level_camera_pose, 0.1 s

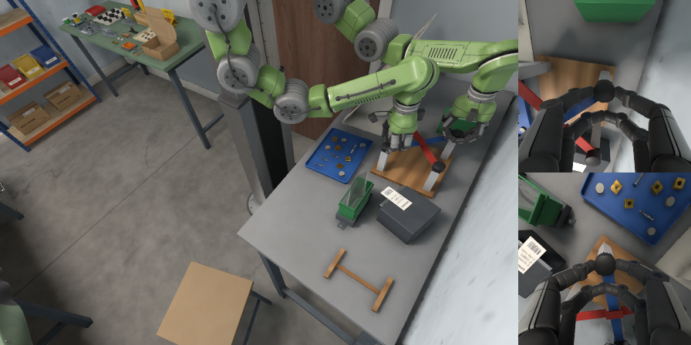R 300 685 580, 0 100 0, 5 0 100, 23, tips 18 -19 145, 18 21 145, -18 4 140, -18 -5 140. L 485 685 586, 0 100 0, 85 0 -53, 23, tips 19 19 145, 18 -21 145, -18 -5 140, -18 4 140. Base. Camera 817, -14 78 61, 98 18 0
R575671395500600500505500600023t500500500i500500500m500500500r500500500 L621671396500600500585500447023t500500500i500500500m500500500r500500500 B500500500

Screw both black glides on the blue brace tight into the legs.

R574671393500600499555501584009t500541473i500444455m500463469r500537469 L620671398500600500547500412009t500459473i500556455m500538469r500462468
